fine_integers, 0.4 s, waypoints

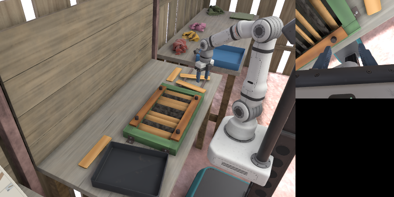R 362 -173 988, -1 0 -100, -41 -91 1, 60. Base. Camera 13 1078 1733, 41 -70 -58, -86 -52 2
36247,-17319,98774,30648,-6658,-79,6007,0,0,0

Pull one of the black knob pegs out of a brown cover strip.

36213,-13892,94337,29559,-10593,-164,6006,-1,0,0
